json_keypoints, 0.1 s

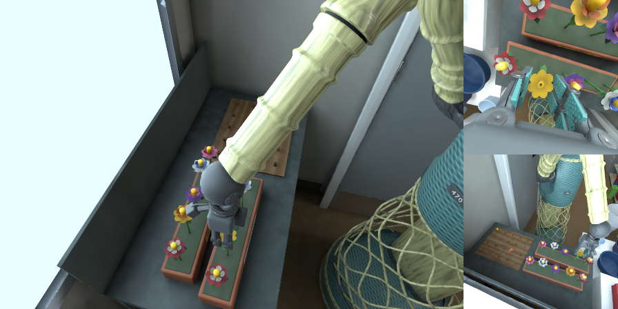R 768 -71 232, 1 0 -100, -48 -88 -1, 41. Base. Camera 808 222 912, -13 -62 -78, -97 22 -2
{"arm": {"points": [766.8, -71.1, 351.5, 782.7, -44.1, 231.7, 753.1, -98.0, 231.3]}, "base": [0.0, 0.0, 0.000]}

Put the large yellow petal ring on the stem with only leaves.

{"arm": {"points": [766.9, -71.4, 346.2, 782.2, -45.7, 226.4, 754.1, -96.8, 226.1]}}
